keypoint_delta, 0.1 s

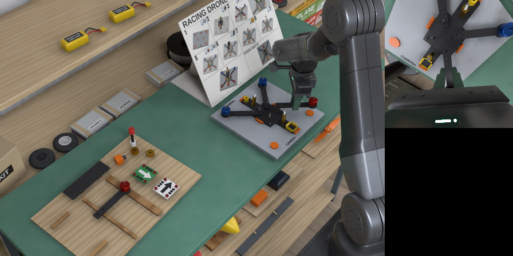R 332 1083 1134, 0 100 0, -3 0 100, 17. Base. Camera 2004, 1 73 69, 100 -1 0

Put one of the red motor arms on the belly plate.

R500505500500500517501501483 B500500500
